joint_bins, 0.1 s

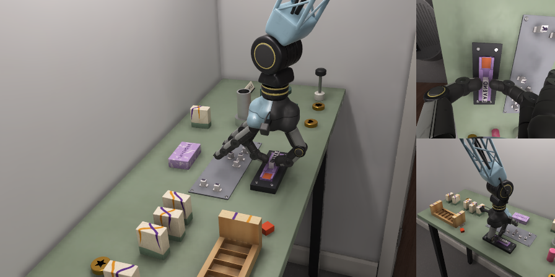R joints 26 35 -5 117 7 27 -21, 570 -292 36, 3 -1 -100, 97 -26 3, 15, tips 0 -20 158, 30 125 157, 0 18 160, -30 125 157. Torso joints 520. Camera 563 624 606, 15 -87 -48, -99 -13 -7

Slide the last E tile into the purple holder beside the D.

128 127 128 128 128 129 128 26 128 128 128 128 128 128 128 128 128 128 128 128 128
